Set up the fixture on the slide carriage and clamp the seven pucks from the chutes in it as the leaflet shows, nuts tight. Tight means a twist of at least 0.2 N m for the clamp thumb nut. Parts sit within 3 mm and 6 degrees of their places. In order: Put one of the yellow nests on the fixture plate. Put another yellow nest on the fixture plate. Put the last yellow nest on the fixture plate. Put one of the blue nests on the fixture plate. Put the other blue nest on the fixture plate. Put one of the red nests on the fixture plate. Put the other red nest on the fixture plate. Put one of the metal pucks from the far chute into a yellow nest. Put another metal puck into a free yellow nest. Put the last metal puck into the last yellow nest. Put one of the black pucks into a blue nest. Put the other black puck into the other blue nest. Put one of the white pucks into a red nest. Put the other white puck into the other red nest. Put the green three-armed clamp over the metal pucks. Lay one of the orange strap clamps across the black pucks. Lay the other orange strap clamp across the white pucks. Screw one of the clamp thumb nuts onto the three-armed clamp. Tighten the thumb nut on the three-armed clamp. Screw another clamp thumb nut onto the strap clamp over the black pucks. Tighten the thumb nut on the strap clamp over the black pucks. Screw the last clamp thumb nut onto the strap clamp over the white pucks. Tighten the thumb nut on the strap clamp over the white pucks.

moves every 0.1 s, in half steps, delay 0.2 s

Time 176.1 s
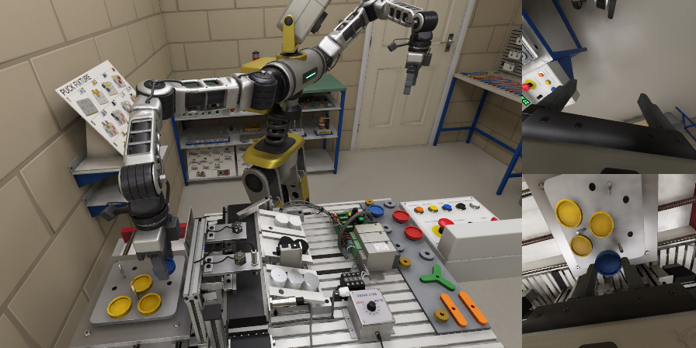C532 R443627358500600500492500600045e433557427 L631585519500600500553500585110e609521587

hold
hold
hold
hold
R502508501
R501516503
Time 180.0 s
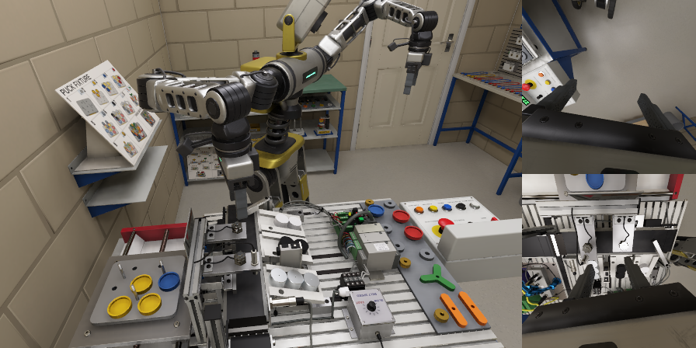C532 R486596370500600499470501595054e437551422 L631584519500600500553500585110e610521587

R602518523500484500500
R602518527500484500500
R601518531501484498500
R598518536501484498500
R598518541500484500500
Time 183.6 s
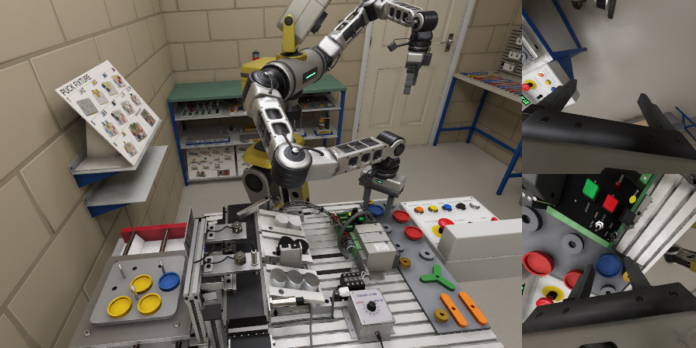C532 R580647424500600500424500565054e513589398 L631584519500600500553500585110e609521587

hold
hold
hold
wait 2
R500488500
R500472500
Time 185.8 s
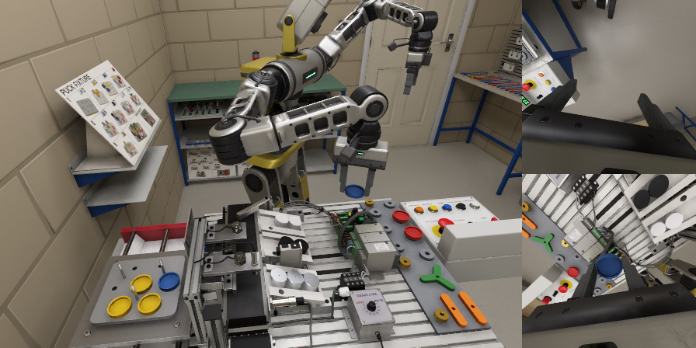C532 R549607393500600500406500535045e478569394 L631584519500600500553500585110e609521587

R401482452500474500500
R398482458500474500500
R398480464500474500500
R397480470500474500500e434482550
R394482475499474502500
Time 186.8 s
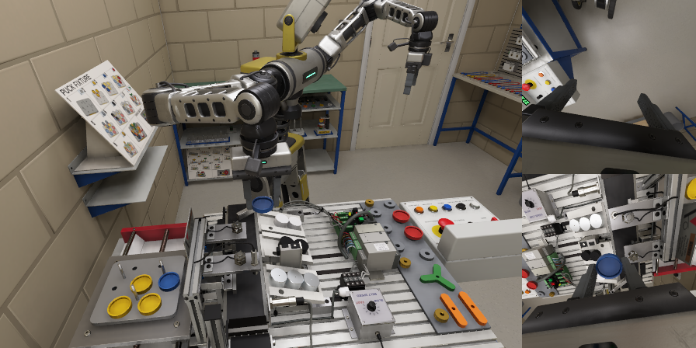C532 R493597372501600500401501486045e439556419 L631584519500600500553500585110e610521587

R389494491500474500500
R390498493500474500500
R390504498499474502500
R391510501499476502500
R394518502500476500500
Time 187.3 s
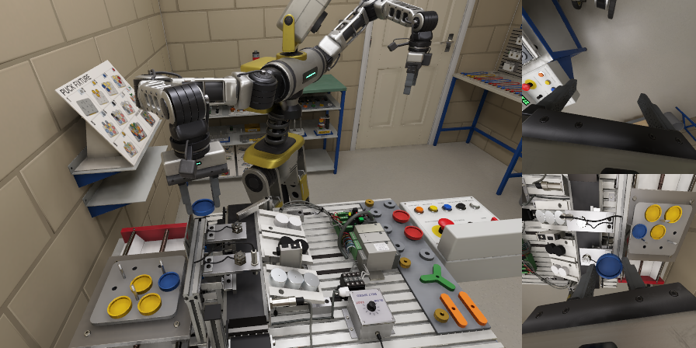C532 R466595369501600500406501465045e430553433 L631584519500600500553500585110e610521587

R408544502500478500500e487520527
R428572503499484502500e489526517
R460594501499490502500e493528510
R485602499e496530505
R496598500e498530499
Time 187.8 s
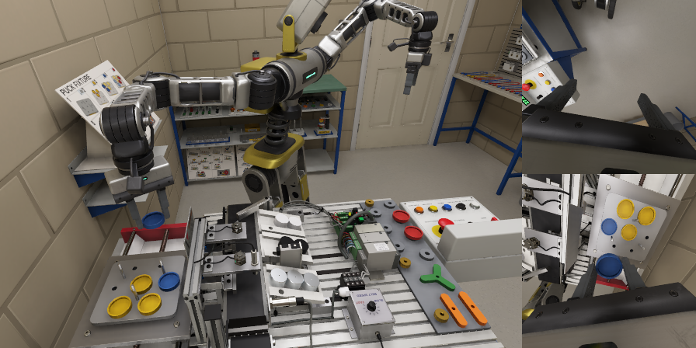C532 R438603370501600500416501446045e426556441 L631585519500600500553500585110e609521587

R500588500e500526496
R500562500e501520494
R502536501e501512494
R502518501
hold
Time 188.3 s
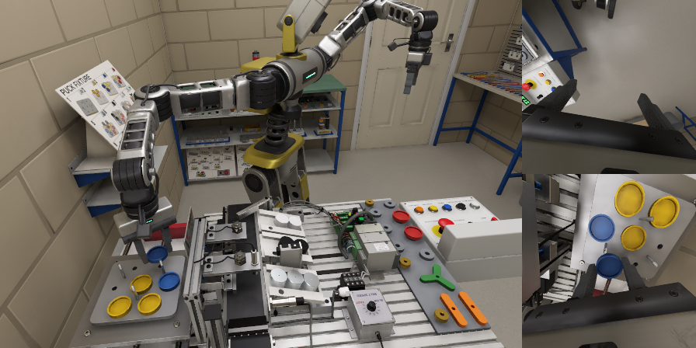C532 R434630370500600500418500443045e426563441 L631584519500600500553500585110e609521587

hold
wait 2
R498506499
R496516498
R498518499
R500516500
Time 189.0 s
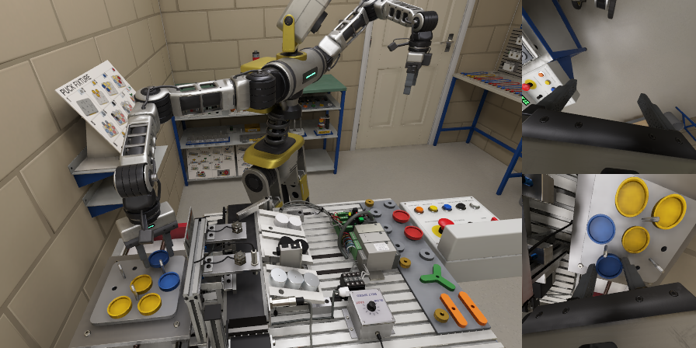C532 R434632370500600500418500443045e426564440 L631584519500600500553500585110e609521587

R500514500
R500512500
R500508500
hold
hold
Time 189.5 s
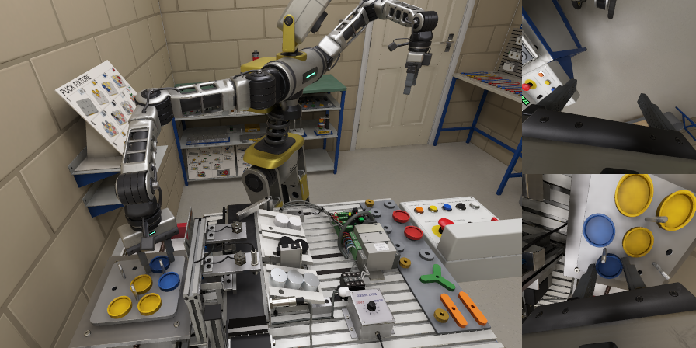C532 R434637370500600500418500443045e426565440 L631584519500600500553500585110e609521587

R500502500500500500510
R500502500500500500504
hold
hold
hold
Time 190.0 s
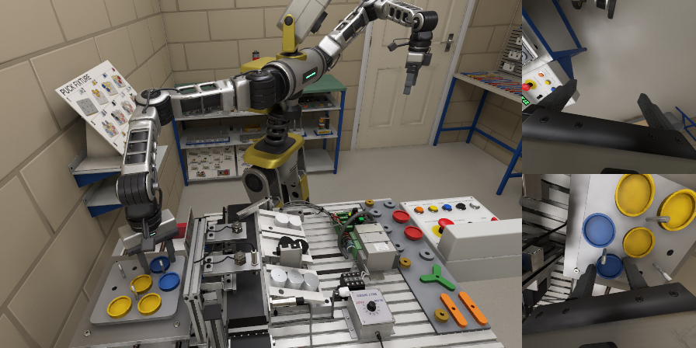C532 R434637370500600500418500443049e426565439 L631584519500600500553500585110e609521587

hold
R500488500
R500472500
R500450500e498490504
R500428500e498482508
R500410500e498474508
R502400501e500472504
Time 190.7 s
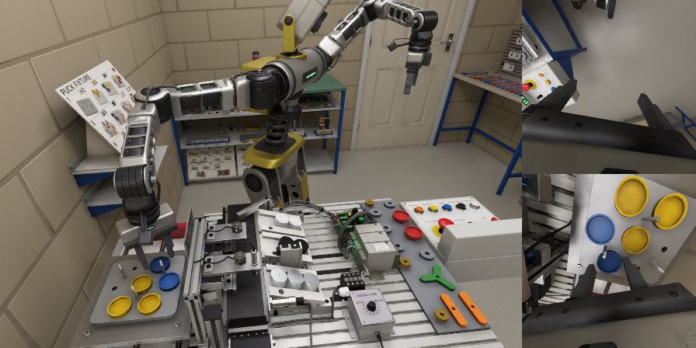C532 R434631370500600500418500443049e426564440 L631584519500600500553500585110e609521587

R507396499500498500500e503468499
R518400500502496501505e506468492
R547418498502492501500e509474486
R577442497501486498500e510484478
R597468498501482498500e513494469
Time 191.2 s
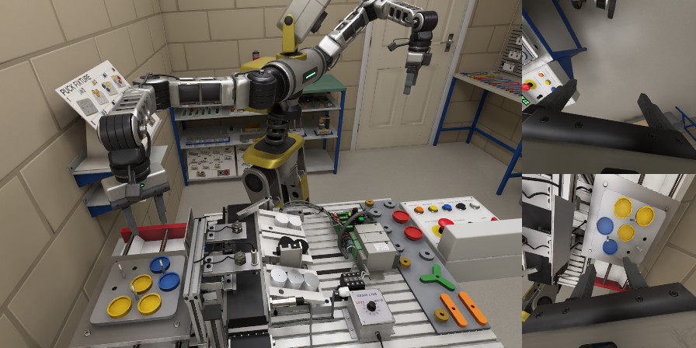C532 R436604370500600500418500442053e426556441 L631584519500600500553500585110e609521587

R606486498500482500500
R606496500500480500500
R606498502500480500500
R607500505500482500500
R607504508501482498500e528510451
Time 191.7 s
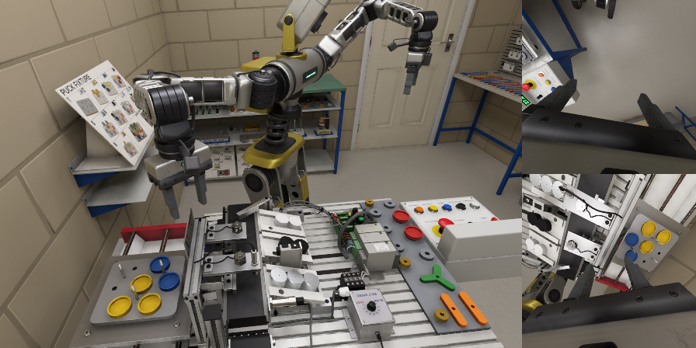C532 R461596369500600500429500430054e430553433 L631584519500600500553500585110e610521587

R606508511501480498500e532518449
R605510513500480500500
R603512517500480500500
R602514518501480498500
R603516521501482498500
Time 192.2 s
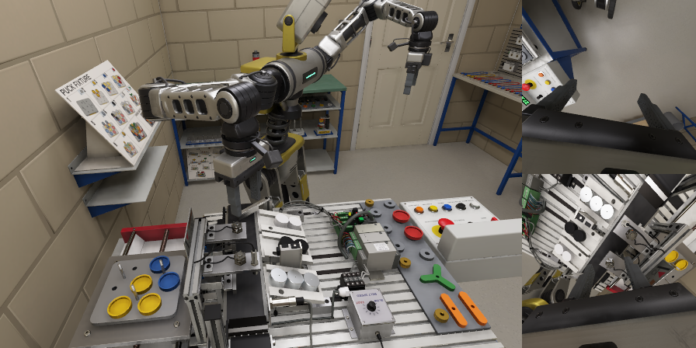C532 R490597372500600500442500418054e438556420 L631584519500600500553500585110e609521587

R603518521500482500500
R602518523500480500500
R601518525500480500500
R601518525500482500500
R601518525501482498500
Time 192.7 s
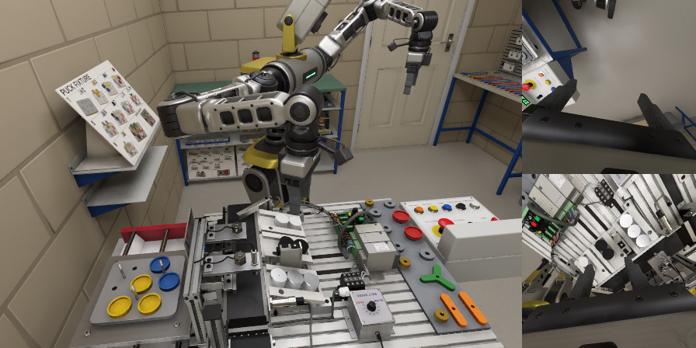C532 R519601378500600500459500409054e454561405 L631584519500600500553500585110e609521587

R601516525501482498500
R601516526498480499500
R601516526498480499500e593520478
R602516527500482500500e596512484
R601514529501482498500e599518492
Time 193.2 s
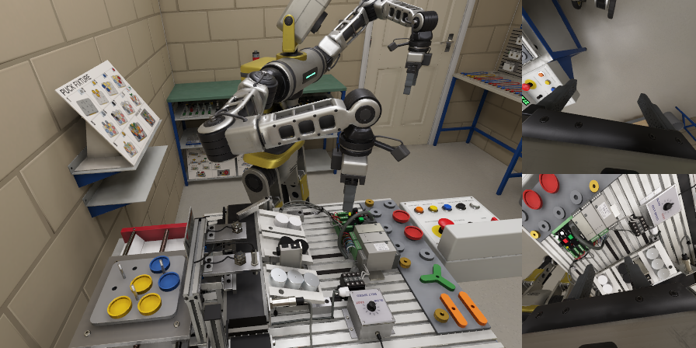C532 R547606385500600500476500403054e478569394 L631584519500600500553500585110e609521587

R601514529501480498500e596516500
R599516530500480500500
R599516530498482499500
R597526529499482497500
R589542527499484497500
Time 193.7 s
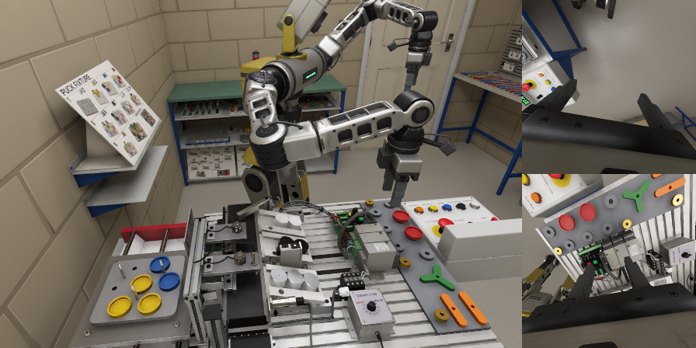C532 R574610393499600501494501400054e505573392 L631584519500600500553500585110e609521587

R570566521500486500500
R547586514500490500500
R523590507
R506582501
R500560500
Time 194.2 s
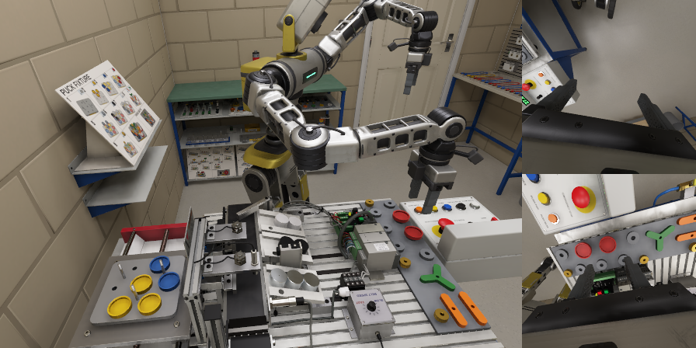C532 R596624399499600500508500400054e524578399 L631585519500600500553500585110e609521587

R498536499
R500516500
hold
hold
hold
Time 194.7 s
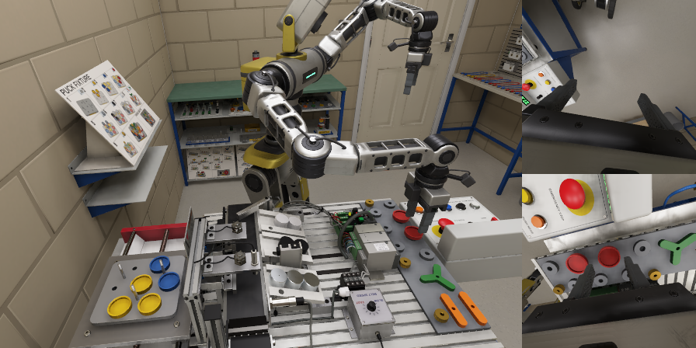C532 R597638399500600500508500400054e525584400 L631584519500600500553500585110e609521587

hold
R501508498
R501518498
R501528498
R503532499
R502528501
R499522502
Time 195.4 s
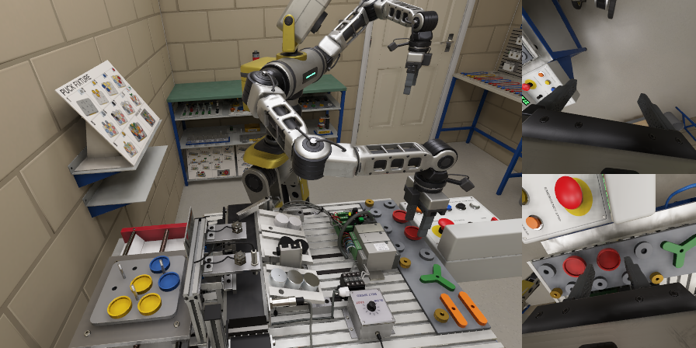C532 R597641399500600500508500400054e525585401 L631584519500600500553500585110e609521587

hold
hold
R500500500500500500482
hold
hold
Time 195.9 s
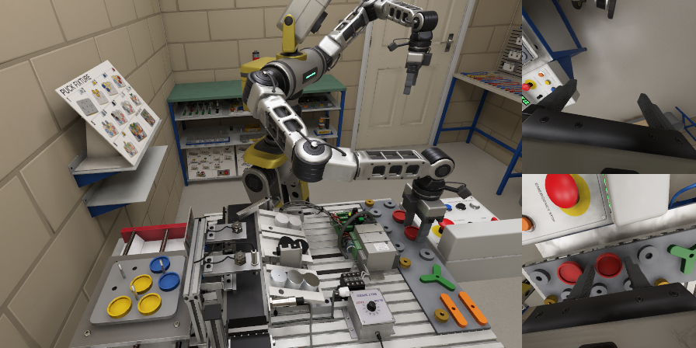C532 R597647399500600500508500400054e525587401 L631584519500600500553500585110e609521587

hold
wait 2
R500488500
R500472500
R501448498
R500426500
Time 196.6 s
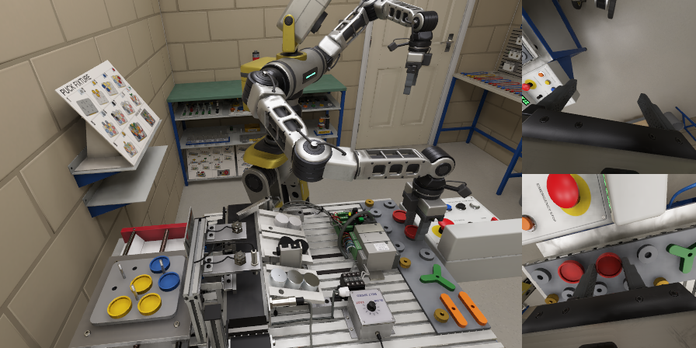C532 R597645399500600500508500400045e525587401 L631584519500600500553500585110e609521587

R496408498
R488400497500498500500
R469404491500494500500
R447418486500492500500
R425442477500488500500
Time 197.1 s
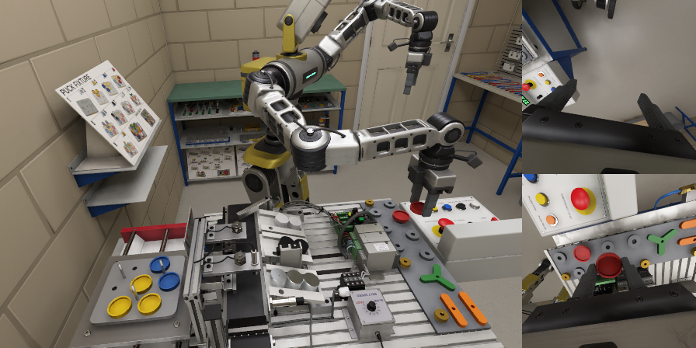C532 R596625399500600500508500400045e524579398 L631584519500600500553500585110e609521587

R407462471502486501500
R399478469501484503500
R399486469501484503500
R399488471502484501500
R397486470500484500500
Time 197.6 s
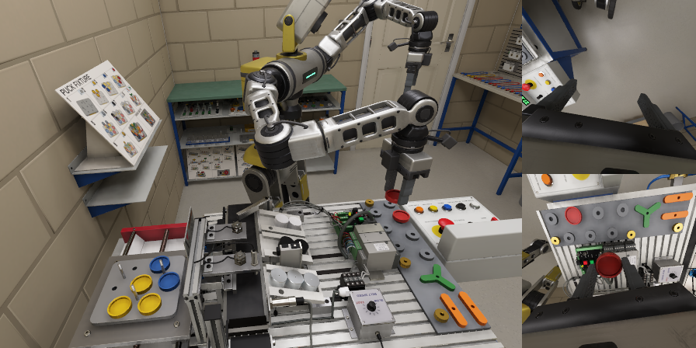C532 R572610392500600500521500402045e505573392 L631584519500600500553500585110e609521587

R397486470499484502500
R398484473501484503500
R398484473502484501500
R398484473500484500500
R399484475500484500500
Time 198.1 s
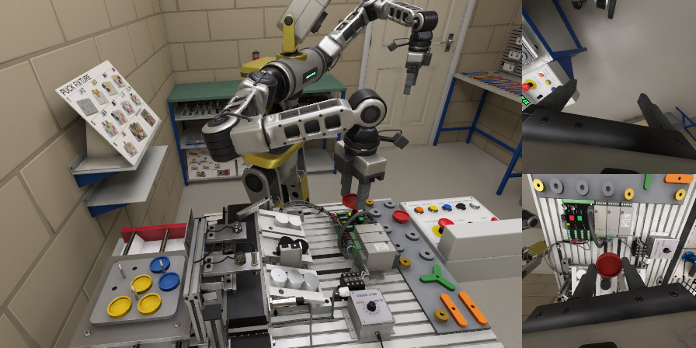C532 R544605384500600500536500407045e477568394 L631584519500600500553500585110e609521587

R399482475500486500500
R398482477502486501500
R396482476502484501500
R396482476499484502500
R398482477499484502500e447488550
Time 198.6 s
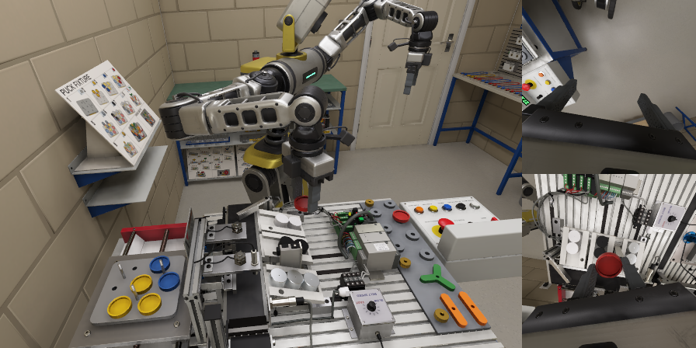C532 R516601377501600500549500413045e453560405 L631584519500600500553500585110e609521587

R398480477500484500500e454490549
R398482477500484500500e459488549
R397484479499484502500e465492545
R397486479499484502500e468484547
R397490479500484500500e474474545
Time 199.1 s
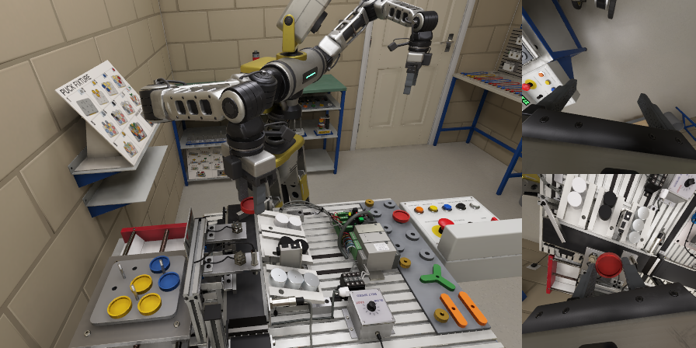C532 R487596371501600500562500422045e438556420 L631584519500600500553500585110e609521587

R396494481500484500500
R394498484499484502500
R393504486499484502500
R395512492499484502500
R396520499500484500500
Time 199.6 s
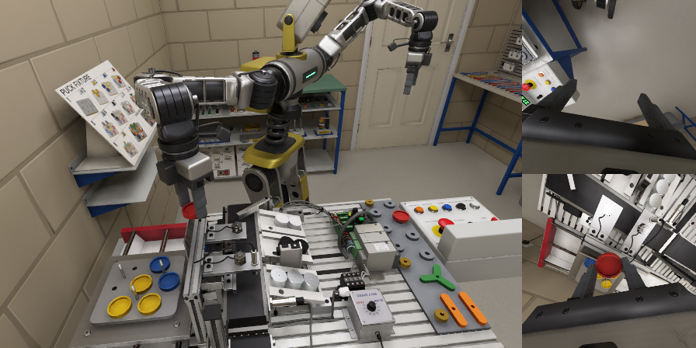C532 R458594366500600500573500432045e432552431 L631584519500600500553500585110e610521587

R399528507500484500500e486512529
R401538512499484502500e486518524
R409552514499484502500
R423566512500486500500
R442582510499490502500
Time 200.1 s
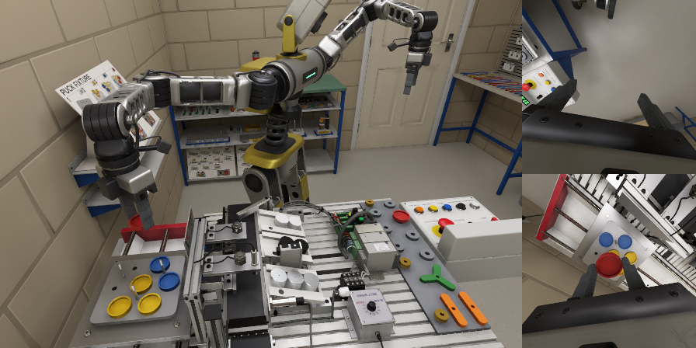C532 R430602367500600500583500444045e428554438 L631584519500600500553500585110e609521587

R462592506499494502500
R480590504e497538496
R493580501e499536497
R500558500
R503534499
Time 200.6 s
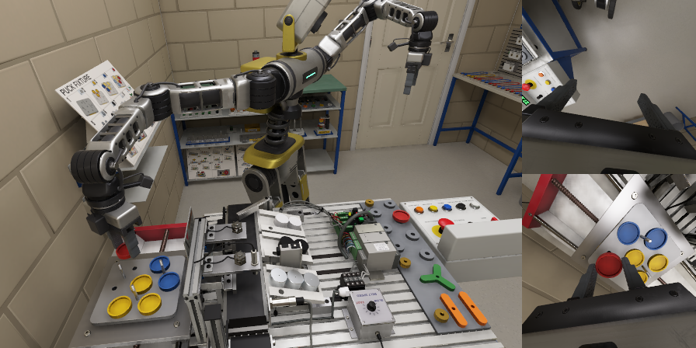C532 R419625369500600500586500449045e426562440 L631584519500600500553500585110e609521587

R503514499
R500504500
hold
hold
hold
R500508500
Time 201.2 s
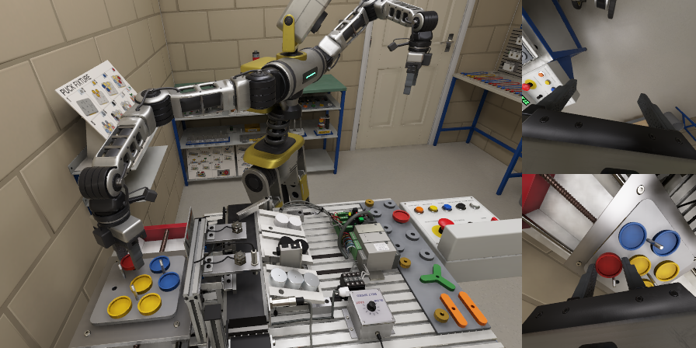C532 R419632369500600500586500449045e426565439 L631584519500600500553500585110e609521587

R499516502
R500518500
R500516500
R502516501
R500514500
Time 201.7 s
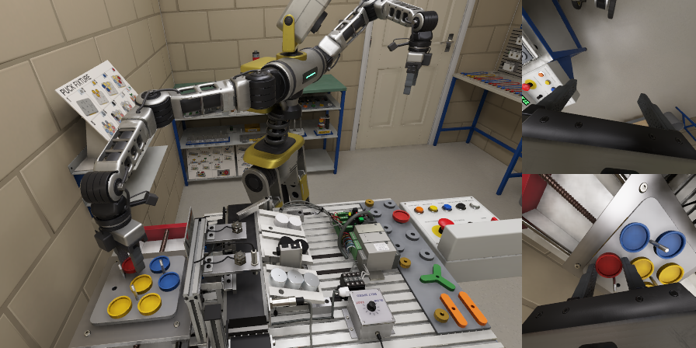C532 R419635369500600500586500449045e426566439 L631584519500600500553500585110e609521587

hold
R500504500
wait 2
R500504500500500500510
R500504500500500500504
hold
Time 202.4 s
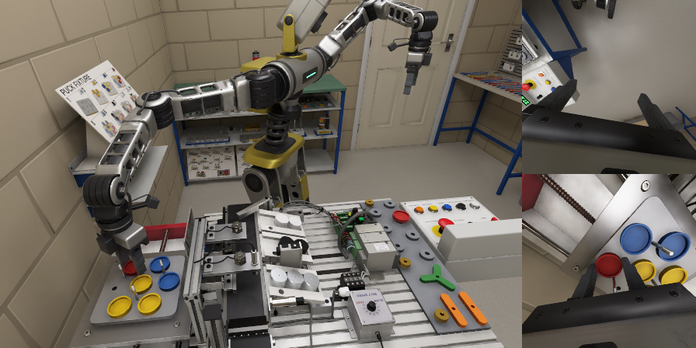C532 R419637369500600500586500449045e427567439 L631584519500600500553500585110e609521587

hold
hold
hold
hold
hold
hold
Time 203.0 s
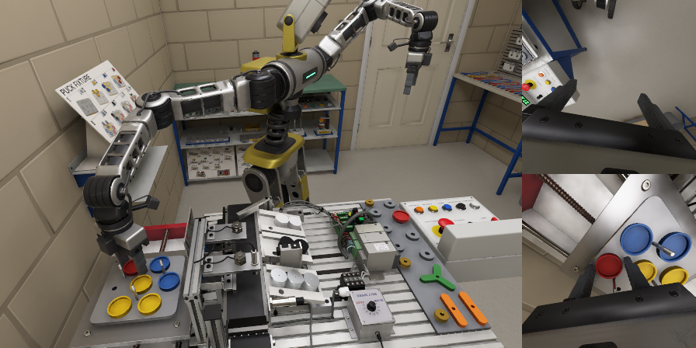C532 R419637369500600500586500449049e426567439 L631584519500600500553500585110e609521587

R500488500
R500472500
R500446500
R500424500e497476510
R500406500e498474508
R505398498
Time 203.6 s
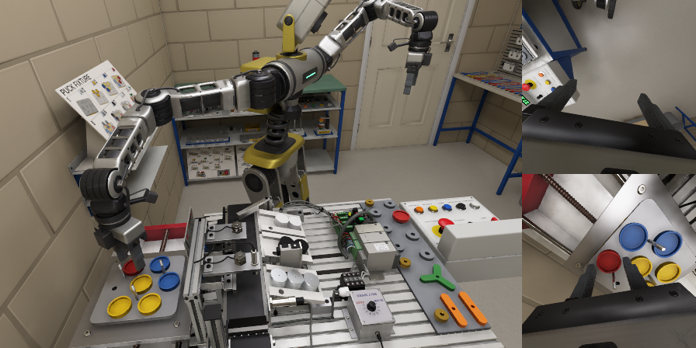C532 R419631369500600500586500449049e426564440 L631584519500600500553500585110e609521587

R527402495
R551414491501500498505
R575432487
R592450484e511486477
R601462484e514492467
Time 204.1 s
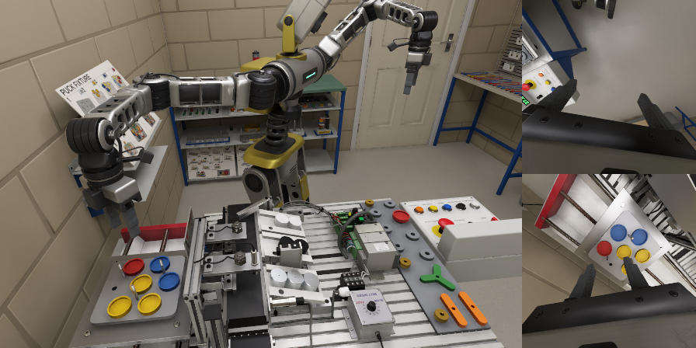C532 R424605368500600499586500449054e427555440 L631584519500600500553500585110e609521587

R604468488e516492468
R606478498e515496469
R608486506
R608494512500500500500
R606502516
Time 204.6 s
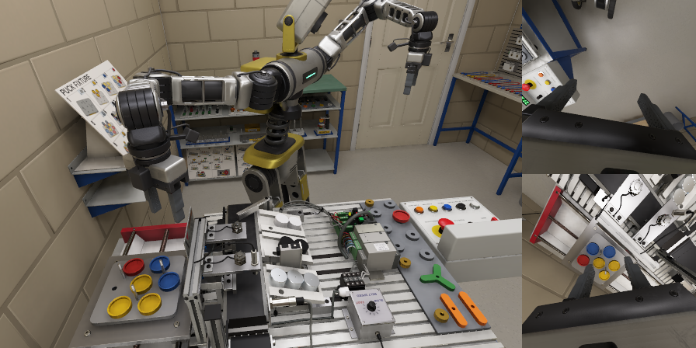C532 R449595365500600500586500449054e430552433 L631585519500600500553500585110e609521587

R607508518
R606510520
R605512522
R605516522e535518450
R605518522
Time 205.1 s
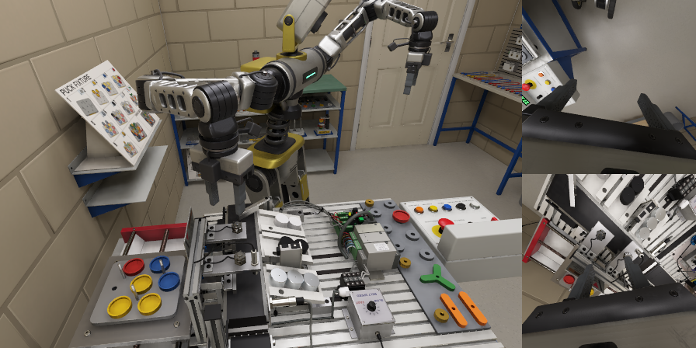C532 R481595369499600500586500449054e435552424 L631584519500600500553500585110e609521587

R605518522
R604518524
R605518526
R604520528
R602518532
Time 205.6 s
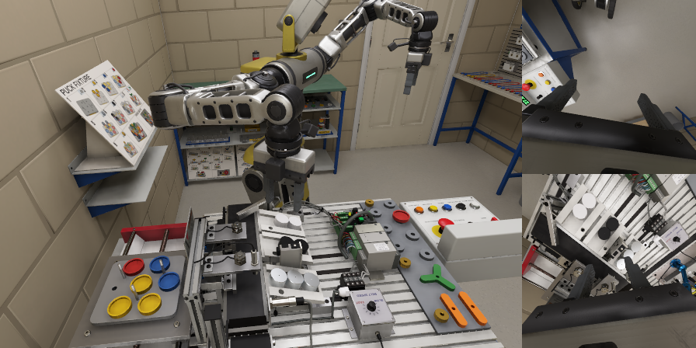C532 R510600376500600500586500449054e447557410 L631584519500600500553500585110e609521587

R602516534
R601516535
R599516539
R597516543e590526475
R597516547
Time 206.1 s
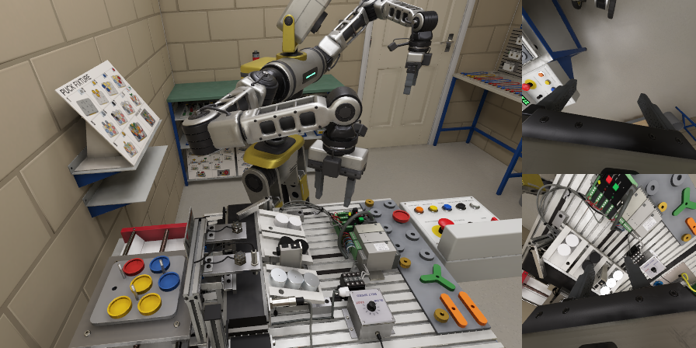C532 R535604384500600500586500449054e469567396 L631584519500600500553500585110e609521587

R596514549
R594514550
R593514552e593506501
R593514556e589494505
R592514558e592484511
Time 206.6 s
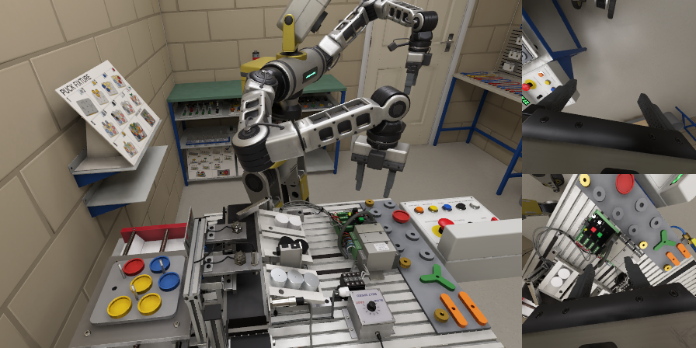C532 R565609397500600500586500449054e496574392 L631584519500600500553500585110e610521587

R588524556e587494518
R582538551
R565564540
R546584529
R524590514
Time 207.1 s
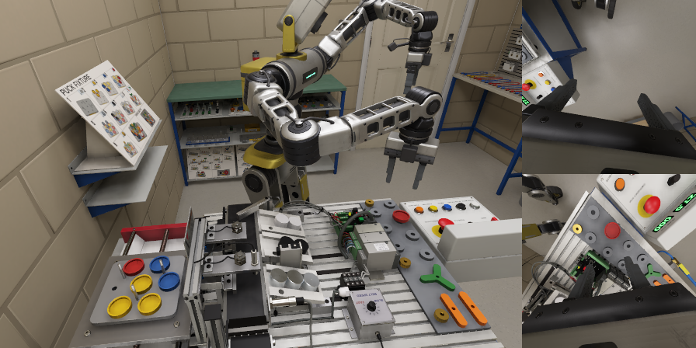C532 R589615412500600500586500449054e520573396 L631584519500600500553500585110e609521587

R509584504
R500562500
R497538501
R500516500
hold
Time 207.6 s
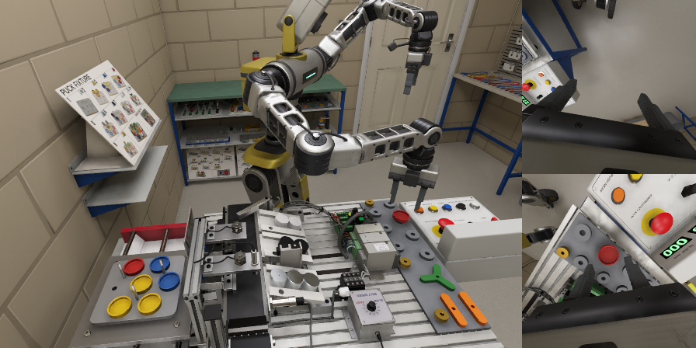C532 R596636417500600500586500449054e526582400 L631584519500600500553500585110e609521587

hold
hold
hold
R500510500
R500520500
R499528502
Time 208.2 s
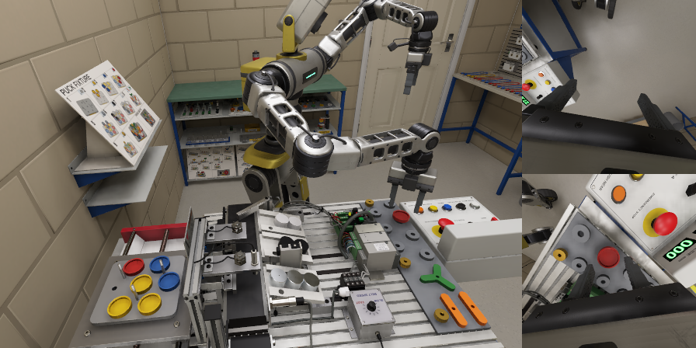C532 R596638417500600500586500449054e525583400 L631584519500600500553500585110e609521587

R499530502
R499528502
R500522500
R500512500
hold
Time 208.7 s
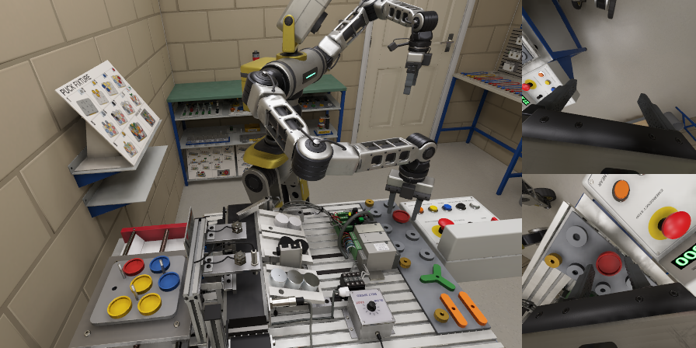C532 R596646417500600500586500449054e525586401 L631584519500600500553500585110e609521587

hold
R500500500500500500482
hold
hold
hold
hold
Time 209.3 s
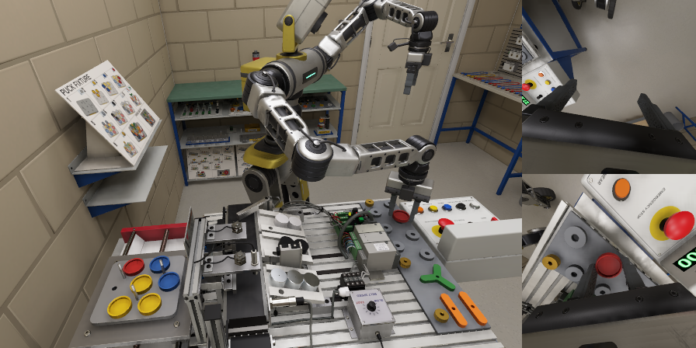C532 R596647417500600500586500449045e525587401 L631584519500600500553500585110e609521587

hold
R500486500
R500470500
R501444498
R500422500
R495404497
R486396491
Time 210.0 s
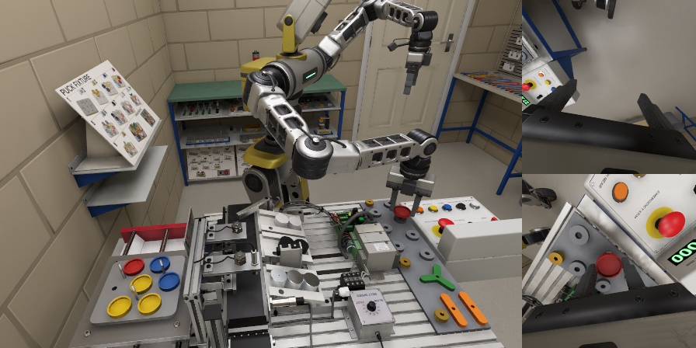C532 R596640417500600500586499449045e525584400 L631584519500600500553500585110e609521587

R466404479
R445420467
R425446453
R413468445
R408482442
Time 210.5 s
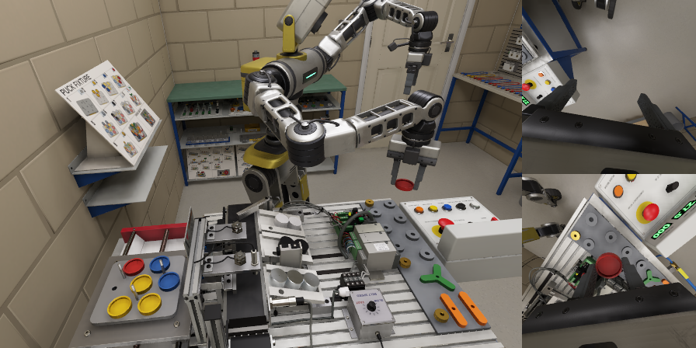C532 R589615412501600499586499449045e519574396 L631585519500600500553500585110e609521587

R406488441
R405488443
R404486445
R403486449
R402486450
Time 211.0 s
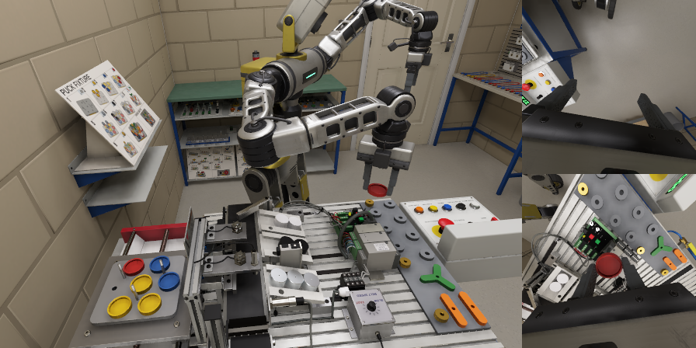C532 R566609398500600500586499449045e493570392 L631584519500600500553500585110e609521587

R402484455
R400484458
R398482462
R396482463
R395482469
